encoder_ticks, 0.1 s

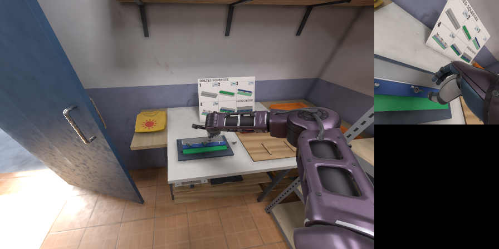R joints 99 39 -118 94 56 -66 95, 590 -200 86, 0 0 -100, 89 -46 0, 24, tips 13 21 104, 20 58 105, 5 58 105, -9 34 56, -18 33 50. Torso joints 668. Base. Camera 137 -13 552, 78 -11 -62, -14 -99 0
3180,2497,711,3118,2685,1292,3133,24,13,21,104,20,58,105,5,58,105,-9,34,56,-18,33,50,668,0,0,2048

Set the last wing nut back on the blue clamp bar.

3182,2579,708,3097,2691,1379,2998,25,13,21,104,20,58,105,5,58,105,-9,34,56,-18,33,50,668,0,0,2048
